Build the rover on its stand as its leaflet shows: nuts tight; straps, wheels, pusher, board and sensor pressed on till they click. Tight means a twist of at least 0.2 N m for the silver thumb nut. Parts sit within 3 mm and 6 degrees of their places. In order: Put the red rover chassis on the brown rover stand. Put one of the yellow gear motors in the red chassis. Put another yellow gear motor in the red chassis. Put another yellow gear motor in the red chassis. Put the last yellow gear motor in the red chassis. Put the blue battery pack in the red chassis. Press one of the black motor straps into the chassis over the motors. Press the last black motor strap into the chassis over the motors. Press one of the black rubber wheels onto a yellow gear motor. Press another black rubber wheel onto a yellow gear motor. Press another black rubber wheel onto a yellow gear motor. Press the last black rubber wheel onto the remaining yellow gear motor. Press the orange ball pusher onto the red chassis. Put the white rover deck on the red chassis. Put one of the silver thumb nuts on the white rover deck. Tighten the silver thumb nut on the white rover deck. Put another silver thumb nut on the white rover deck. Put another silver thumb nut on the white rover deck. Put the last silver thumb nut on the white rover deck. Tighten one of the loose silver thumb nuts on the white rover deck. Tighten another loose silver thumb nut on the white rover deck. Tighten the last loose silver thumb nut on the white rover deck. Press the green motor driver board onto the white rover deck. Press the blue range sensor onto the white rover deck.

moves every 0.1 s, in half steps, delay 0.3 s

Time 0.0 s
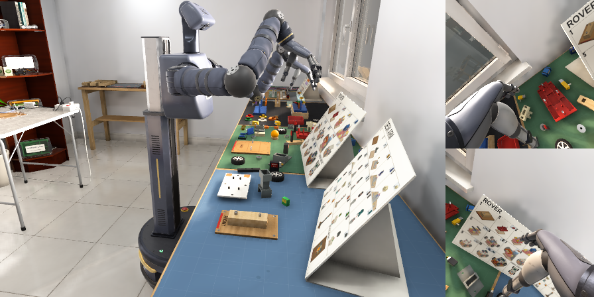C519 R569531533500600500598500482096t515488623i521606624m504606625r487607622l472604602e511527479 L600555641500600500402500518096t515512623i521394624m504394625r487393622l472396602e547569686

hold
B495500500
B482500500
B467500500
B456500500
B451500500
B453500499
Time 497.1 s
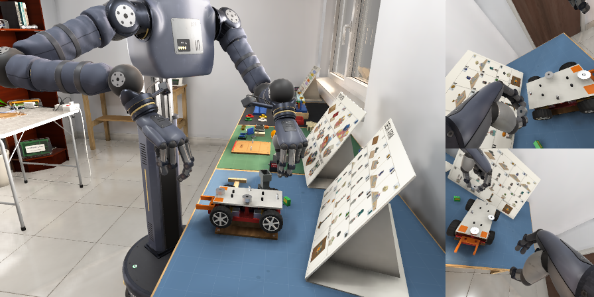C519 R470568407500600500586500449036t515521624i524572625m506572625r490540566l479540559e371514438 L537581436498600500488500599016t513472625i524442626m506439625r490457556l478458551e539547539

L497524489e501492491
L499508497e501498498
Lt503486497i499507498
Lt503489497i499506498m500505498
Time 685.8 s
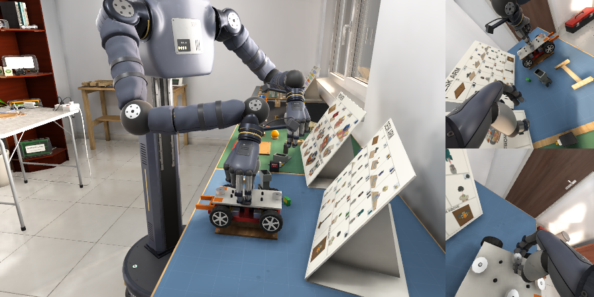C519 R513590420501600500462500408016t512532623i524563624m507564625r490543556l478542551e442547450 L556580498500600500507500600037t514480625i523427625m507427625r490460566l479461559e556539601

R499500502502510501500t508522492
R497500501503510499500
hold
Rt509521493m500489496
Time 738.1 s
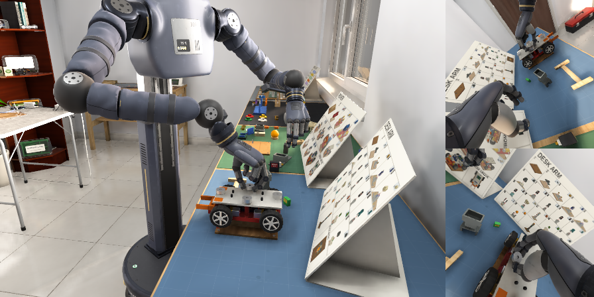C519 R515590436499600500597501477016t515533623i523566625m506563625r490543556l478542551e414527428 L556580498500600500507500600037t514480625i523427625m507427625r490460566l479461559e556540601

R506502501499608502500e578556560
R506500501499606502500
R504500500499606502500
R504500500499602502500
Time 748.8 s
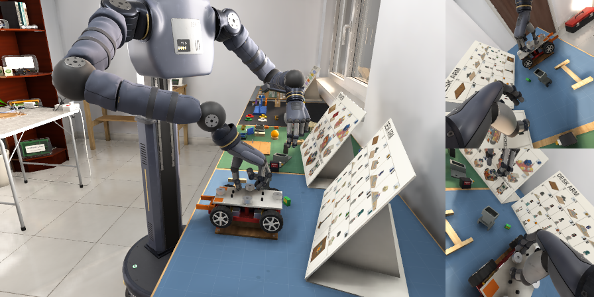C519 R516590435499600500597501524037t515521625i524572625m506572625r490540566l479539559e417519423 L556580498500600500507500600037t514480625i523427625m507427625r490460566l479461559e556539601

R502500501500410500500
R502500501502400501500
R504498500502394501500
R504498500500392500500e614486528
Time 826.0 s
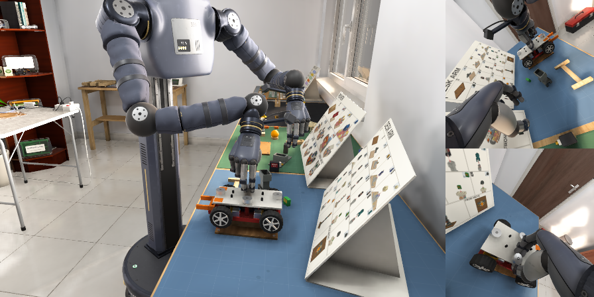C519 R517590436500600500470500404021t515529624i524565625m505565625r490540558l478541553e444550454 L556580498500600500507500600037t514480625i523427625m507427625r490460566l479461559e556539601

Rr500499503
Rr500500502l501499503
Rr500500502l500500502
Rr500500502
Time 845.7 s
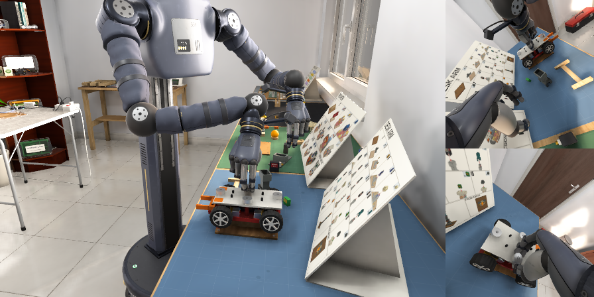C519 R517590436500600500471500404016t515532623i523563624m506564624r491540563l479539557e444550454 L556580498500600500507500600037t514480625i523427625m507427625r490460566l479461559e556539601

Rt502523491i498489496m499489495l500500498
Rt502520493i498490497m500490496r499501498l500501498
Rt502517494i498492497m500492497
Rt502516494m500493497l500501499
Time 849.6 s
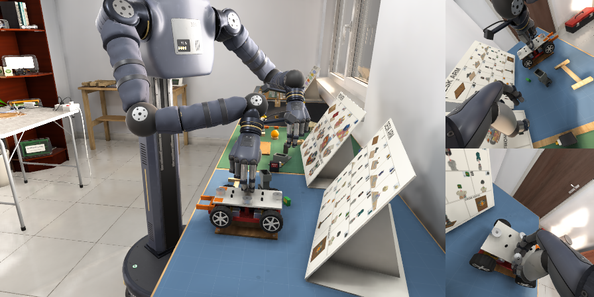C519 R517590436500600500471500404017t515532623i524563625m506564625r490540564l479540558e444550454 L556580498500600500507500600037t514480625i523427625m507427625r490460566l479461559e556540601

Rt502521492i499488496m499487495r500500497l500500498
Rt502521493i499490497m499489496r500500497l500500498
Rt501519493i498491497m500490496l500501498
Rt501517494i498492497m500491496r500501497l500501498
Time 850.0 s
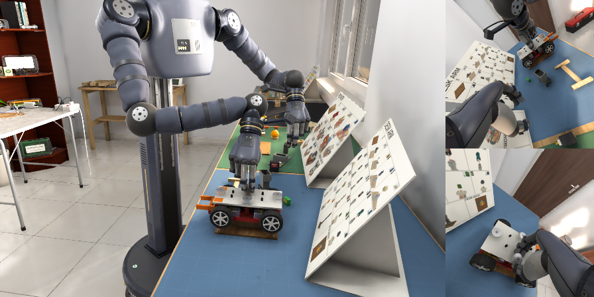C519 R517590436500600500471500404016t515532624i524562625m505563625r490540561l479540555e444550454 L556580498500600500507500600037t514480625i523427625m507427625r490460566l479461559e556539601

Rt501515495i498493498m500491497l500501498
Rt501514495i499493498m500492497l500501498
Rr500501499
Rt501514496
Rr499502499
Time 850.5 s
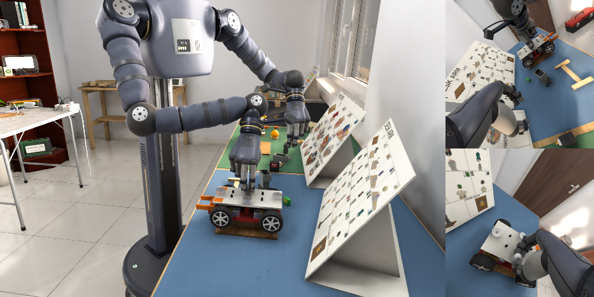C519 R517590436500600500471500404017t515531624i523563625m506563625r490541557l478541552e444550454 L556580498500600500507500600037t514480625i523427625m507427625r490460566l479461559e556539601

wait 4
Rt500508498i499496499m500496498
Rt500500499i500499500m500499500
Rt500499500i500502500m500501500
Rt500497500i500503500m500503500
Rt500497500i500504500m500504500
Rt500493500i500507500m500508500r500499502l500499501
Rt500493500r501497503l500500503
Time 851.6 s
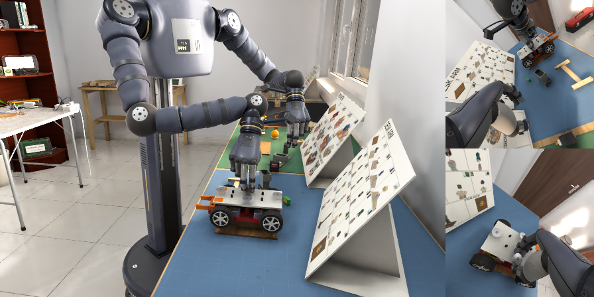C519 R517590436500600500471500404021t515529624i524565625m506565626r490543556l478542551e444550454 L556580498500600500507500600037t514480625i523427625m507427625r490460566l479461559e556539601

R500498500i500504500r500498506l500499504
Rm501501500r500499504
Rt500499501r500500503l501498505
Rr500500502l501498503
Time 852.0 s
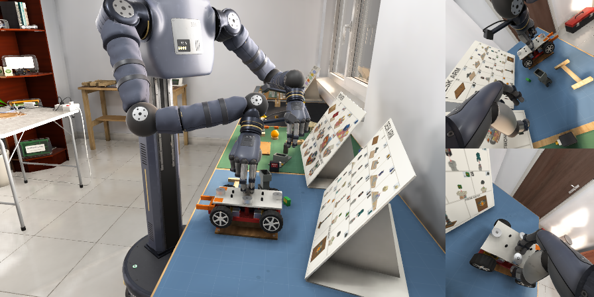C519 R517590436500600500471500404034t515523624i524571625m506572626r490540558l478541553e444550454 L556580498500600500507500600037t514480625i523427625m507427625r490460566l479461559e556539601

Rr500500502l501499503
Ri500501500r500500502
Rr500500502
Rr500500502l500500501
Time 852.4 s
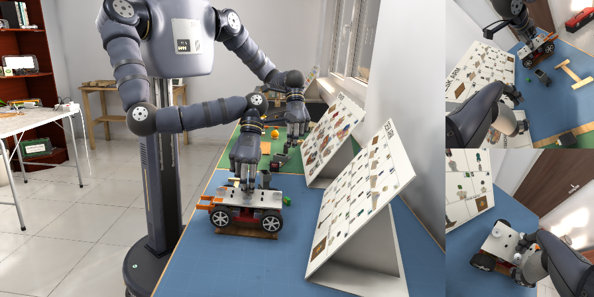C519 R517590436500600500471500404036t515521625i524572625m507573626r490540564l479539559e444550454 L556580498500600500507500600037t514480625i523427625m507427625r490460566l479461559e556539601

Rt500505500i500497501m500495500
R500502500t500511500i500489501m500489500
Rt500506500i500489500m500492500
Rt500506499m500494499
Rt500502499m500498499
Rt501507498i499496498m500496498r500501499l500500498
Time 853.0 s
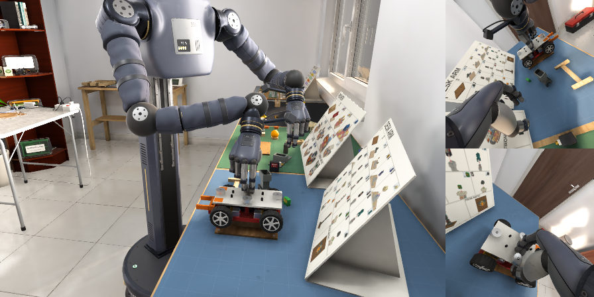C519 R517590436500600500471500404023t515528625i524566626m507566626r490540566l479539560e444550454 L556580498500600500507500600037t514480625i523427625m507427625r490460566l479461559e556539601

Rt501511497i499494498m499494498r500500497l501500497
Rt501512496i499493497m499493497
Rt501513496i499492498m499492497r500500497l501501497
Rr500500497
Rl500500498
Rr500500497l500500498
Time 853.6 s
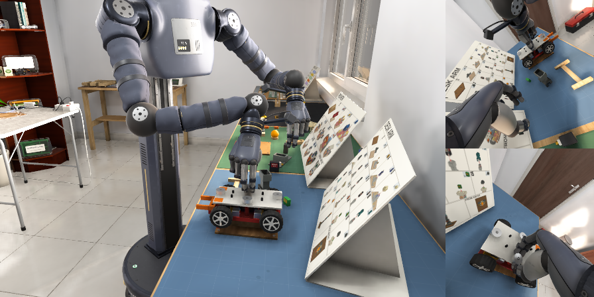C519 R517590436500600500471500404017t515531624i524562625m506564625r490540563l479539557e444550454 L556580498500600500507500600037t514480625i523427625m507427625r490460566l479461559e556540601

hold
Rt501511497i498493498m500494498r500501497l500501498
hold
hold
Rr499501499l500501499
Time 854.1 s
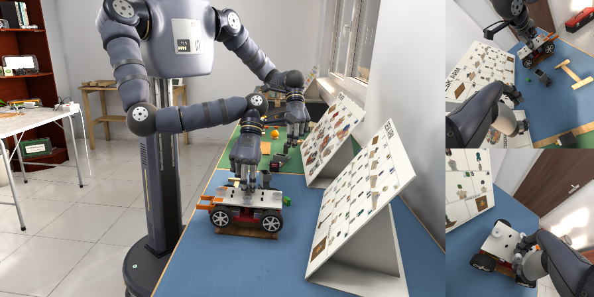C519 R517590436500600500471500404017t515531624i524562625m506564625r490540559l479540553e444550454 L556580498500600500507500600037t514480625i523427625m507427625r490460566l479461559e556539601

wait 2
Rt500505499i500497499m500497499
Rt500501500i500499500m500499500r501500500
Rt500499500i500502500m500502500
Rt500497500i500503500m500503500
Rt500496500i500504500m500504500
Rt500492500i500509500m500507500r500499502l500499502
R498500499i500507500r499499504l500498504
Rl500499503
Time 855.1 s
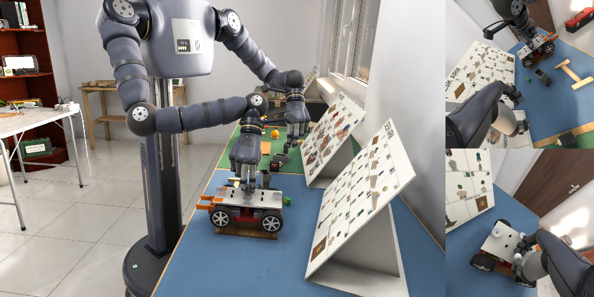C519 R517590436500600500471500404022t514528624i524565626m506567625r491542557l478541552e444550454 L556580498500600500507500600037t514480625i523427625m507427625r490460566l479461559e556539601

Rr500500506l501498503
Rl501499503
Rr500500504l501499503
hold
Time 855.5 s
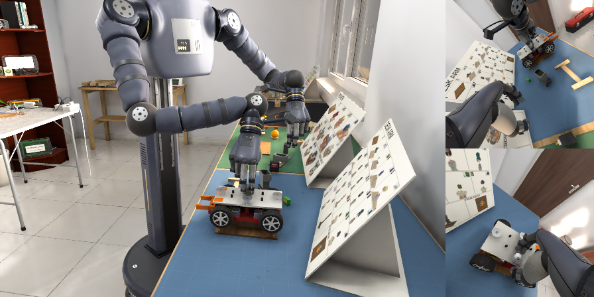C519 R517590436500600500471500404036t514521624i524573626m506573626r490540562l478540555e444550454 L556580498500600500507500600037t514480625i523427625m507427625r490460566l479461559e556539601

R500500500500502500500l500500502
Rr500500501
Rm501500500
hold
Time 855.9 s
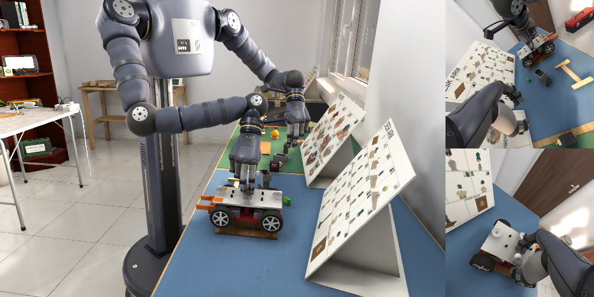C519 R517590436500600500471500404037t514521624i524573626m506573626r490540565l479539558e444550454 L556580498500600500507500600037t514480625i523427625m507427625r490460566l479461559e556539601

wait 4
Rt501508501i500491500m500491500
Rt501503500i500497499m500498499
Rt501514497i499492498m499493498r500500498l500501498
R500500500500502500500t500505500i500494500m500495500r500499500l500501500
Rt500502501i500497501m500496501r500499500
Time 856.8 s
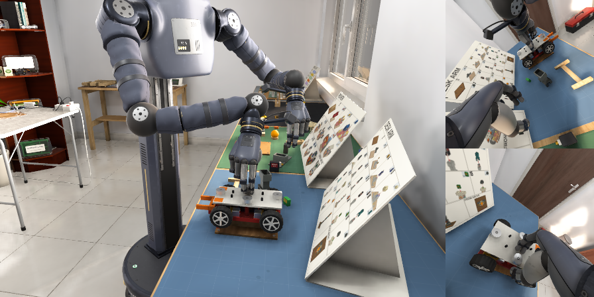C519 R517590436500600500470500405034t514522624i524571626m507571626r490540566l479539559e444550454 L556580498500600500507500600037t514480625i523427625m507427625r490460566l479461559e556539601

R498500499500504500500t500497501i500502501m500501501r500500501
R500500500500512500500t501511496i499497498m500496497r500501499l501500499e511496502
R500502500500520500500t502522492i498491496m499490495r500500497l501500497e518490497
R502500501500516500500t502524491i498487496m499488495r500500497
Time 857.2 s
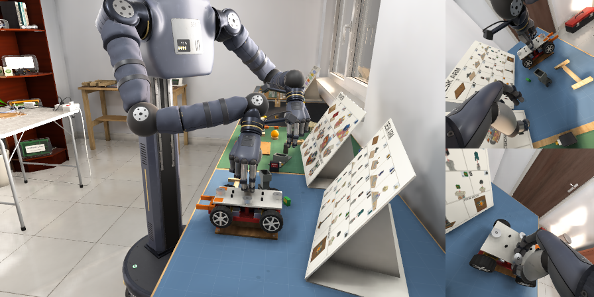C519 R517590436500600500469500405020t515529625i524564626m506565626r490540566l478540559e444550455 L556580498500600500507500600037t514480625i523427625m507427625r490460566l479461559e556539601

Rt503525491i498487496m499487496r500500497l500500497
Rt503525490i498486496m500487495r500500497
Rm500487495r500500497l500500498
Rt504525491r500500497l501501498
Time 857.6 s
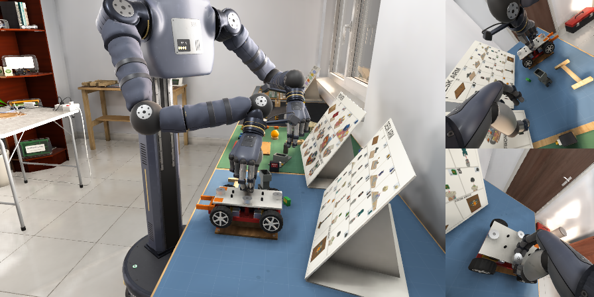C519 R517591436500600500459500409017t515532623i523563624m506564624r490540564l479540557e447549454 L556580498500600500507500600037t514480625i523427625m507427625r490460566l479461559e556539601

Rt503522492i499488496m500489496r500500497l501501498
Rt503521493i499489497l500501498
Rt503519493i499490497m500490496r500501498l500500498
Rt502517495i498491498m500491497l500501498
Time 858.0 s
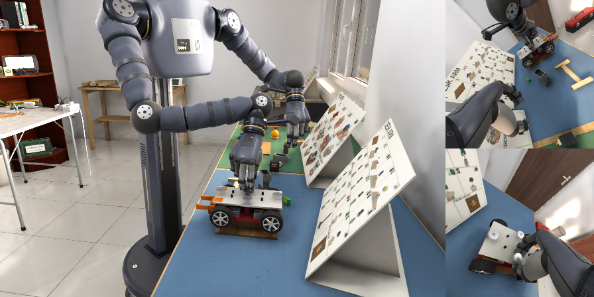C519 R517590436500600500459500409016t515532624i523563625m506563625r490540560l479540554e447549455 L556580498500600500507500600037t514480625i523427625m507427625r490460566l479461559e556539601

Rt502515495i498492497m500492497
Rt502514496i498493498r499501499l500501499
R500500500t502513496m499493498
Rr499501499
Rr500502499
Rm500493497
hold
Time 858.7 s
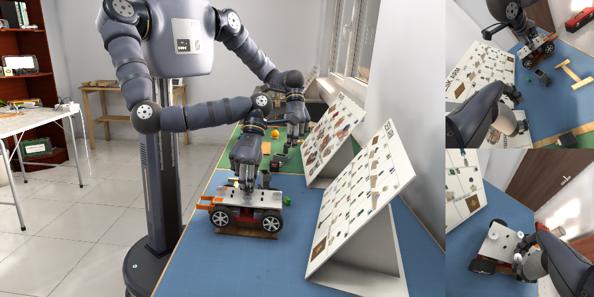C519 R517590436500600500459500409017t515531624i523563625m506564625r490541556l478542551e447549455 L556580498500600500507500600037t514480625i523427625m507427625r490460566l479461559e556539601

R500500500500498500500t501507498i500496499m500496499
R500500500500496500500t500501500i500500501m500500501r500499500
R500500500500494500500t500499500i500502500m500502500
R500500500500492500500t500498500i500503500m500503500
R500500500500494500500t500497499i500504499m500504499
Rt500492500i500507500m500508500r500499502l500499501
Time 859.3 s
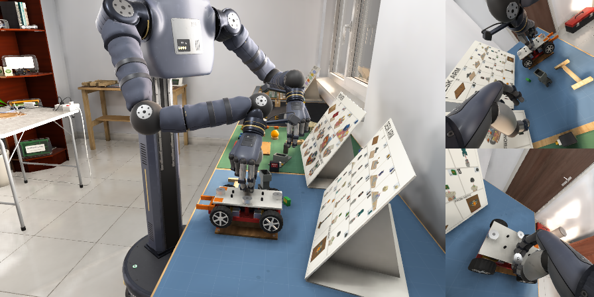C519 R517590436500600500460500408018t515531624i524564626m506564626r490543556l478542551e447549454 L556580498500600500507500600037t514480625i523427625m507427625r490460566l479461559e556539601

Ri500506500m500506500r500499506l500498505
Rr500500505l500499504
Rr500499503l501498504
Rt500499500r500500502l501499504
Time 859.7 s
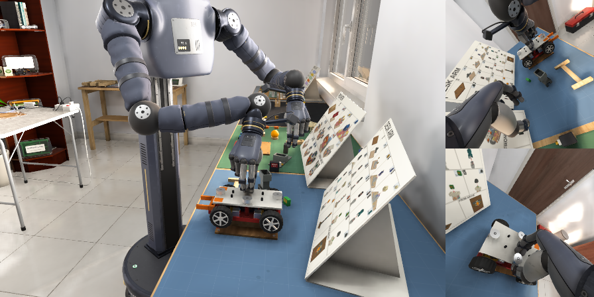C519 R517590436500600500464500407027t515527624i524568625m506569625r490542556l478542551e446548454 L556580498500600500507500600037t514480625i523427625m507427625r490460566l479461559e556539601

Rr500500502l501499504
Rr500500502l500500503
Rr500500502
Rr500500502
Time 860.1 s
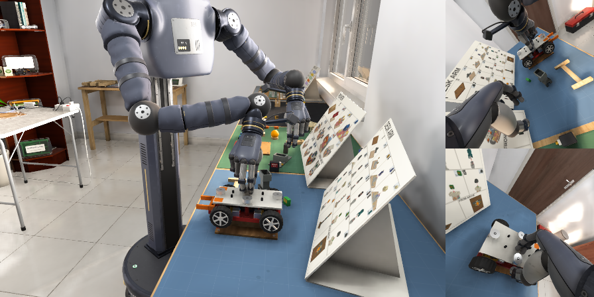C519 R517590436500600500464500407036t515521624i524572626m506573625r490541562l479539557e446548454 L556580498500600500507500600037t514480625i523427625m507427625r490460566l479461559e556539601

Rr500500502
hold
Rt500508500i500491500m500491500
Rt500503500i500498500m500498500
Rt501514497i499493498m500494498r500500498l500500499
Rt500503500i500494500m500495500r500499500l501500500
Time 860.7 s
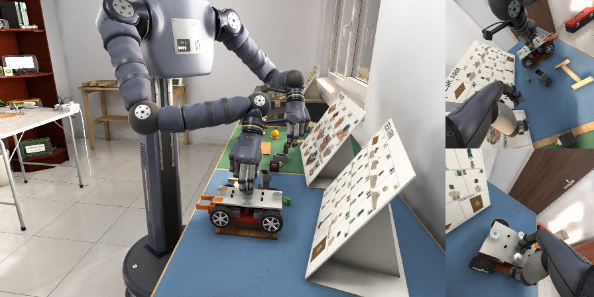C519 R517590436500600500464500407036t515521624i524572626m506573625r490541566l479539559e446548454 L556580498500600500507500600037t514480625i523427625m507427625r490460566l479461559e556539601

Ri500496500m500496500
Rt500494502i500502501m500497501l500500501
Rt501508498i499497498m500496498l500500499
Rt502521493i499490497m500491496r500500497l500500498
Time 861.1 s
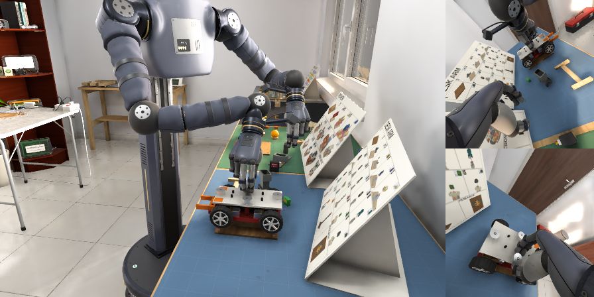C519 R517590436500600500464500407020t515530624i524564625m506565625r490540565l479539559e446548454 L556580498500600500507500600037t514480625i523427625m507427625r490460566l479461559e556539601

Rt503529488i498486495m500488493l501500497
R500502500t501519493i499491497m500492496r500500497
Rt501517495i499491498m500491497r500500497l501501497
Rr500500497
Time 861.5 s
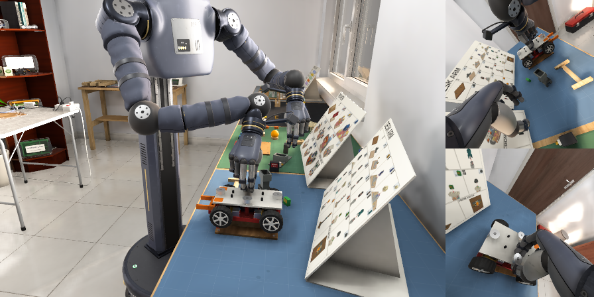C519 R517590436500600500464500407017t516531623i524563625m506563625r490540564l479539558e446549454 L556580498500600500507500600037t514480625i523427625m507427625r490460566l479461559e556539601

Ri498490497r500500497l500500498
Rt502518494r500500497l500500498
hold
hold
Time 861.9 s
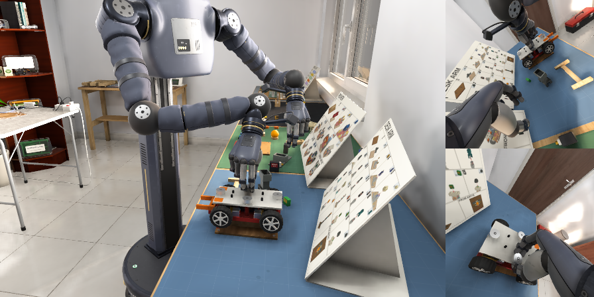C519 R517590436500600500464500407016t516531624i524562625m506563625r491540561l479540555e446549454 L556580498500600500507500600037t514480625i523427625m507427625r490460566l479461559e556539601

Ri499491497r499501499l500501498
hold
hold
Rt501517495i498492498r500501499l500501499
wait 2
R500502500500498500500t501514496i499493498m500493498r500501499
R500500500500496500500t501506498i500497499m500497499r500501500
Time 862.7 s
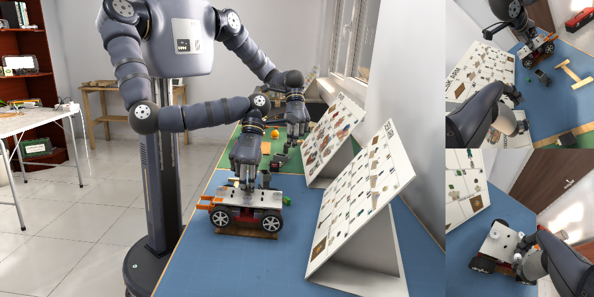C519 R517590436500600500464500407017t516531624i524562625m506563625r490541557l478541551e446549454 L556580498500600500507500600037t514480625i523427625m507427625r490460566l479461559e556539601

R499498502500490500500t500499500i500501500m500501500r500500501
R500498500500478500500t500498500i500502500m500502500r500499501
R500498500500448500500t499497500i500503500m500503500r500499500e456490464
R498498499500416500500t499496500i500504500m500504500
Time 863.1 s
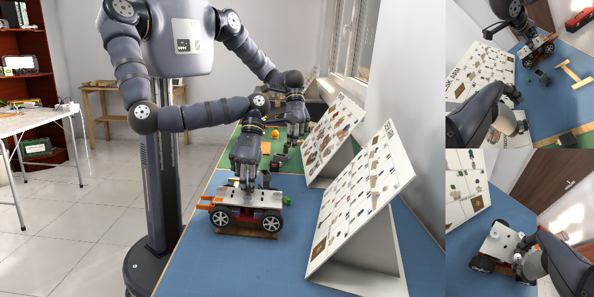C519 R517590436500600500467500406018t516530624i524564625m506564625r490542557l478542551e445548453 L556580498500600500507500600037t514480625i523427625m507427625r490460566l479461559e556539601

R496498500501400498500t499493500i500507500m500507500r500500502l500499503
R496500500501398498500t500494500i500506500r500501505e413460439
R497500501500398500500r500499506l501498506
R498498499502398501500t500498500r500499503l500499504
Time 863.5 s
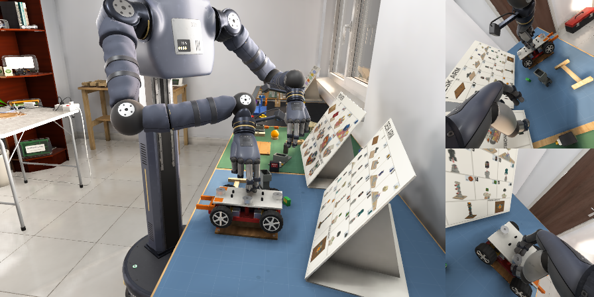C519 R517590436500600499512499401026t515527624i524567625m506568625r490541557l478541551e436546446 L556580498500600500507500600037t514480625i523427625m507427625r490460566l479461559e556540601

R498498499503396499500r500500502l500500503
R499498497501398498500r500500502l500500502e459432452
R499500497501410498500
R500498496503422499500r500500502e501432461
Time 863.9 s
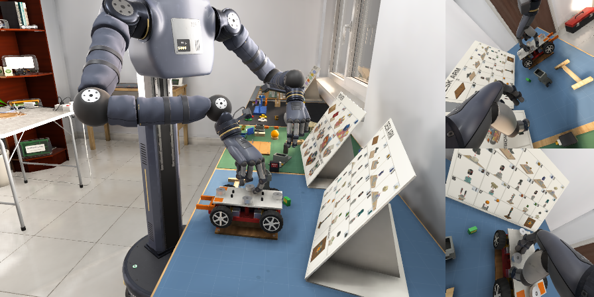C519 R516590436499600500578501438036t515522624i524572625m506573625r490540563l478539557e420537435 L556580498500600500507500600037t514480625i523427625m507427625r490460566l479461559e556539601

R500498496503428499500r500500502l500500501
R501496494501432498500
R503498495501434498500
R502498497501434498500
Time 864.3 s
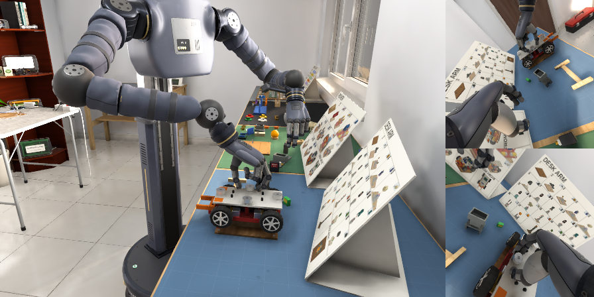C519 R516590436499600500600501499036t515521624i524572625m506573625r490540565l478539558e415523425 L556580498500600500507500600037t514480625i523427625m507427625r490460566l479461559e556539601

R502500497502428501500
R503498499503422499500
R504498500501416498500
R502500501500406500500
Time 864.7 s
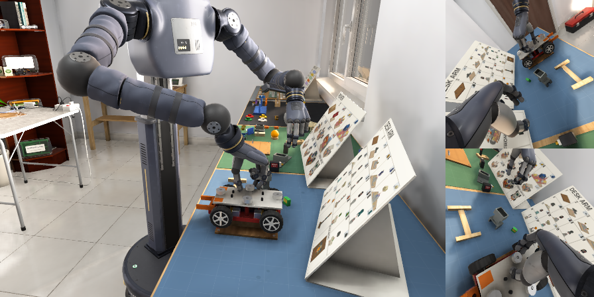C519 R516590435499600500584501554036t515521624i524572625m506573625r490540566l478539559e423517422 L556580498500600500507500600037t514480625i523427625m507427625r490460566l479461559e556539601

R503498499500400500500
R503500499500398500500e608490526
R503500499499396502500
R502498501499396502500e609478541
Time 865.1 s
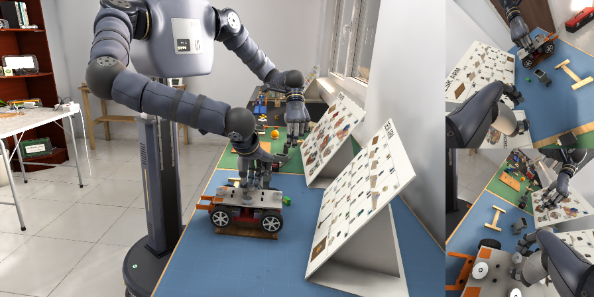C519 R516590435500600500531500595036t515521624i524572625m506573625r490540566l478539559e439519426 L556580498500600500507500600037t514480625i523427625m507427625r490460566l479461559e556539601

R502498501497398501500
R503500499497398501500
R500500500497396501500e568482539
R500500500497396501500
